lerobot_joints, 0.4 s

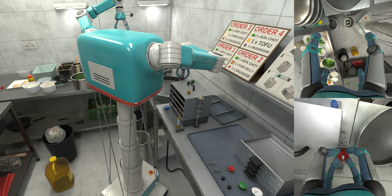R joints 66 33 -62 90 73 -94 49, 469 -119 245, 1 -1 -100, 95 30 0, 21, tips 0 -17 122, 17 0 122, 0 17 122, -17 0 122. L joints 84 88 -53 99 -71 112 -54, 397 416 536, 0 0 -100, 0 -100 0, 126, tips 0 73 123, 73 0 123, 0 -73 123, -73 0 123. Torso joints 660. Base. Camera -541 -649 746, 65 56 -52, 65 -76 -2
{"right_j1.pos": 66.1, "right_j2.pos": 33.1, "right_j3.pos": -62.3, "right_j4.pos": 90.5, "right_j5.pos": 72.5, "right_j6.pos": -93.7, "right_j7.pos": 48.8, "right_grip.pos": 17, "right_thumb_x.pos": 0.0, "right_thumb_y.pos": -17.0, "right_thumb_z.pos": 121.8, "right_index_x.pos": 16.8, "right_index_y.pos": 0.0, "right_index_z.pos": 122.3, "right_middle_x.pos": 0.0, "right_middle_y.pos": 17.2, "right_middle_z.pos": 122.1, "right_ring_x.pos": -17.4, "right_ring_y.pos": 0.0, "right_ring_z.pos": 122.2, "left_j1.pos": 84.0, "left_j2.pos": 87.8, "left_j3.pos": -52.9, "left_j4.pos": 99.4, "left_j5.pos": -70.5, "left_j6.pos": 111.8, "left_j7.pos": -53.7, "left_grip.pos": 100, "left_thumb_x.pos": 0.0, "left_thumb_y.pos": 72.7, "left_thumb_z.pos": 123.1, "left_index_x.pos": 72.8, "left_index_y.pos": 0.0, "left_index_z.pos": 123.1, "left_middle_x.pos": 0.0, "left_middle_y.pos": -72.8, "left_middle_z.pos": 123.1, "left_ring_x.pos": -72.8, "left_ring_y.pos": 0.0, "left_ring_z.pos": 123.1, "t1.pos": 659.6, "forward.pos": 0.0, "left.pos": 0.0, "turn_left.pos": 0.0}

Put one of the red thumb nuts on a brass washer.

{"right_j1.pos": 66.1, "right_j2.pos": 33.1, "right_j3.pos": -62.3, "right_j4.pos": 90.6, "right_j5.pos": 72.5, "right_j6.pos": -93.7, "right_j7.pos": 48.9, "right_grip.pos": 24, "right_thumb_x.pos": 0.0, "right_thumb_y.pos": -22.8, "right_thumb_z.pos": 122.2, "right_index_x.pos": 22.6, "right_index_y.pos": 0.0, "right_index_z.pos": 122.8, "right_middle_x.pos": 0.0, "right_middle_y.pos": 22.4, "right_middle_z.pos": 122.6, "right_ring_x.pos": -22.6, "right_ring_y.pos": 0.0, "right_ring_z.pos": 122.8, "left_j1.pos": 84.0, "left_j2.pos": 87.8, "left_j3.pos": -52.9, "left_j4.pos": 99.4, "left_j5.pos": -70.5, "left_j6.pos": 111.8, "left_j7.pos": -53.7, "left_grip.pos": 100, "left_thumb_x.pos": 0.0, "left_thumb_y.pos": 72.7, "left_thumb_z.pos": 123.1, "left_index_x.pos": 72.8, "left_index_y.pos": 0.0, "left_index_z.pos": 123.1, "left_middle_x.pos": 0.0, "left_middle_y.pos": -72.8, "left_middle_z.pos": 123.1, "left_ring_x.pos": -72.8, "left_ring_y.pos": 0.0, "left_ring_z.pos": 123.1, "t1.pos": 659.6, "forward.pos": 0.0, "left.pos": -0.1, "turn_left.pos": 0.0}
